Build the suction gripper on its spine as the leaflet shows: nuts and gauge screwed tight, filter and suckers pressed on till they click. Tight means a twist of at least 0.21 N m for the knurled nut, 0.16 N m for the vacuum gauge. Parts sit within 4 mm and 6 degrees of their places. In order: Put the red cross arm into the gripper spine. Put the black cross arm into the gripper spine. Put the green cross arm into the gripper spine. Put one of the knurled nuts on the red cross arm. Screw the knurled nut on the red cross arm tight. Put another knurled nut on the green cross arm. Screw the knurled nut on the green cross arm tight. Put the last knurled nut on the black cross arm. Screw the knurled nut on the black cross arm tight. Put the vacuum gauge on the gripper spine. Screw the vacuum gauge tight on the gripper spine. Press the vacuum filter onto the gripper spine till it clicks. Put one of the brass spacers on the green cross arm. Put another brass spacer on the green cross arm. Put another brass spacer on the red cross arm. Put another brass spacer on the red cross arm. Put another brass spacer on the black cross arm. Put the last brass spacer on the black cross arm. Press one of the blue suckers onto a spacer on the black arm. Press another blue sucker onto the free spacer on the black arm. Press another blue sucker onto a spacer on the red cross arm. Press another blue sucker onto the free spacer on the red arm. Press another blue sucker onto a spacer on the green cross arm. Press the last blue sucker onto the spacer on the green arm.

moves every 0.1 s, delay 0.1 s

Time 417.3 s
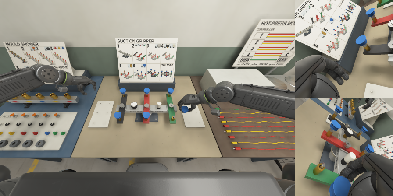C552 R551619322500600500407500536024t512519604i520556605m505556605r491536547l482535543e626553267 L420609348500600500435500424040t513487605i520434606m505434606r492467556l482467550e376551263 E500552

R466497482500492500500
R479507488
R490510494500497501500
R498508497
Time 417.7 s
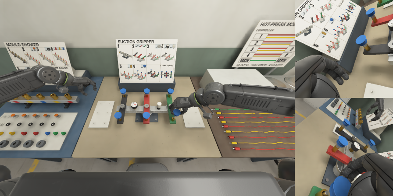C552 R541619317500600500404500527024t512519604i520556605m505556605r491536547l482535543e623552274 L420610348500600500435500424040t513487605i520434606m505434606r492467556l482467550e377552263 E500552

hold
hold
hold
hold
R499500499
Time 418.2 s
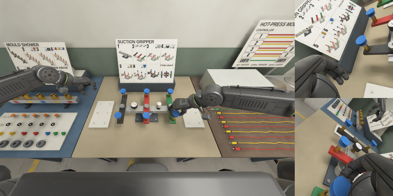C552 R540620317499600500404499526024t512519604i520556605m505556605r491536547l482535543e622553274 L420610348500600500435500424040t513487605i520434606m505434606r492467556l482467550e376552263 E500552

R499503498
R498505498
R499506498
R500506498
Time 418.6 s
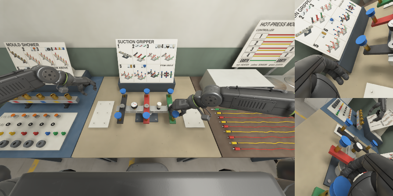C552 R540621316499600500404499526024t512519604i520556605m505556605r491536547l482535543e622553275 L420610348500600500435500424040t513487605i520434606m505434606r492467556l482467550e376552263 E500552

R500506498
R500507499
R500507499
R501507499
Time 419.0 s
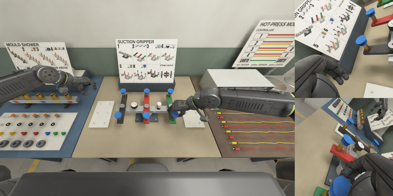C552 R539624316499600500404499526024t512519604i520556605m505556605r491536547l482535543e622554275 L420610348500600500435500424040t513487605i520434606m505434606r492467556l482467550e376552263 E500552

R501506499
R501506499
R500505498
hold
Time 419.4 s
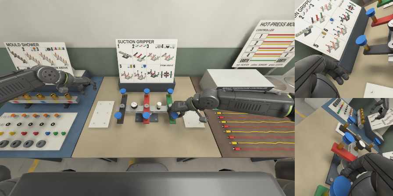C552 R540626316499600501404499526024t512519604i520556605m505556605r491536547l482535543e622555276 L420610348500600500435500424040t513487605i520434606m505434606r492467556l482467550e376552263 E500552

R500500499
R501499499
hold
hold
hold
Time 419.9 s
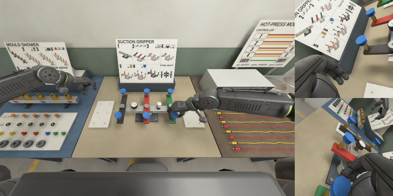C552 R540626316499600500404499526024t512519604i520556605m505556605r491536547l482535543e622555276 L420610348500600500435500424040t513487605i520434606m505434606r492467556l482467550e376552263 E500552

hold
hold
R500498498
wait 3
Rt503515496i499492498m500494498
hold
hold
R500499499t501507499i499496499m500497499
Rt499500500i500499500m500499500
Rt500499500i500501500m500501500
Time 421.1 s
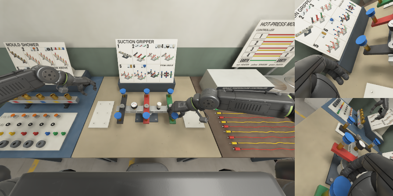C552 R539626316499600500404499526025t512519604i520556605m505557605r491536547l482535543e622555275 L420610348500600500435500424040t513487605i520434606m505434606r492467556l482467550e376552263 E500552

Rt500499500i500502500m500502500
R501500499t500498500i500502500m500502500
Rt500498500i500503500m500503500
Rt500491500i500510500m500509500r500499503l500499503
R500499499t501493500m500509500l500499502
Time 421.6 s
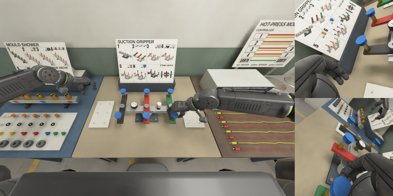C552 R540626316499600500404499526032t512515604i520560605m505560605r491536547l482535543e622555276 L420610348500600500435500424040t513487605i520434606m505434606r492467556l482467550e376552263 E500552

R500492499t501496500r500499506l501498505
R501484499r500499504l500500503
R506475502500503500500i500501500r500500503
R513470507500506500500r500500502l500500501
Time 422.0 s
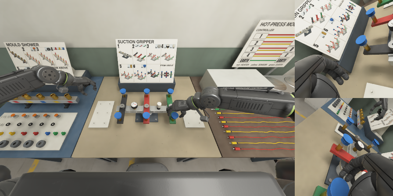C552 R540623316499600500404499526046t513510604i520568605m505568605r491534553l482534547e622554275 L420610348500600500435500424040t513487605i520434606m505434606r492467556l482467550e376552263 E500552

R525472517500511500500l500500501
R537477525500515500500
R547483532500518500500r500500501l501500501
R551488535500520500500
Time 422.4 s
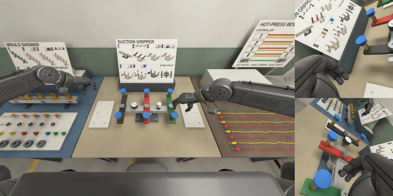C552 R548614322499600500408499539046t513510604i520568605m505568605r491534554l481534548e625552269 L420610348500600500435500424040t513487605i520434606m505434606r492467556l482467550e376552263 E500552

R553491536500522499500
R553493536500522499500l500499501
R552494535500521499500e501496494
R550495534500519499500
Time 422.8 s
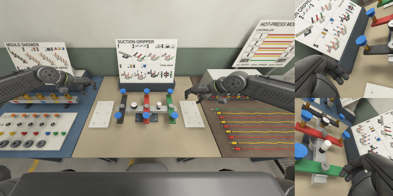C552 R566611335499600500420500560046t513510604i520568605m505568605r491534555l482533549e627552263 L420610348500600500435500424040t513487605i520434606m505434606r492467556l482467550e376552263 E500552

R545496531500517499500
R538497526500514499500
R529497520500510499500
R521498514501507499500
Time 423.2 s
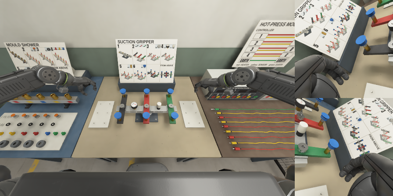C552 R580610345500600499432500574046t513510604i520568605m505568605r491534555l482533550e627552262 L420610348500600500435500424040t513487605i520434606m505434606r492467556l482467550e376552263 E500552

R512498508
R506499503
hold
R500500499500500500500
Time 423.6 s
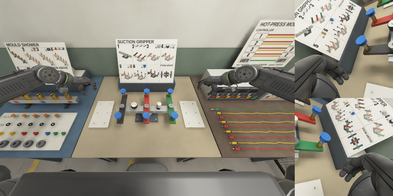C552 R585609348500600500436500577046t513510604i520568605m505568605r491534555l482533550e627552263 L420610348500600500435500424040t513487605i520434606m505434606r492467556l482467550e376552263 E500552

hold
hold
hold
hold
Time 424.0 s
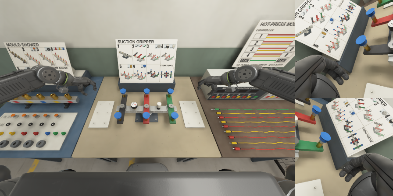C552 R585609348500600500436500577046t513510604i520568605m505568605r491534555l482533550e627552263 L420610348500600500435500424040t513487605i520434606m505434606r492467556l482467550e376552263 E500552

hold
hold
hold
hold
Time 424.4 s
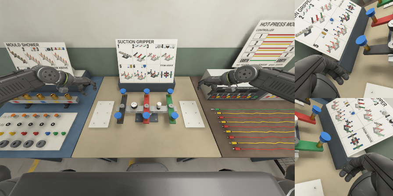C552 R585609348500600500436500577046t513510604i520568605m505568605r491534555l482533550e627552263 L420610348500600500435500424040t513487605i520434606m505434606r492467556l482467550e376552263 E500552

done
